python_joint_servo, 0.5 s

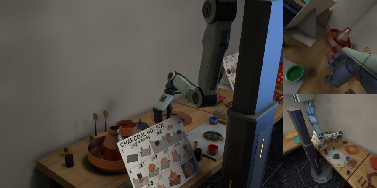R joints 30 2 93 28 -107 -108, 409 -106 114, -3 -13 -99, 12 98 -13, 22, tips 19 35 149, 30 77 150, 8 77 150, -13 48 80. Torso joints 794. Base. Camera -568 1225 872, 62 -71 -34, -75 -66 2
arm.servo_j([0.531, 0.036, 1.628, 0.485, -1.863, -1.884])
arm.gripper.move(0.022)
arm.move_thumb(0.019, 0.035, 0.149)
arm.move_index(0.030, 0.077, 0.150)
arm.move_middle(0.008, 0.077, 0.150)
arm.move_ring(-0.013, 0.048, 0.080)
torso.move(0.794)
base.move(0.000, 0.000, 0.000)

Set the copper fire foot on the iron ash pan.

arm.servo_j([0.140, 0.224, 1.453, 0.358, -1.876, -2.032])
arm.move_middle(0.008, 0.078, 0.150)
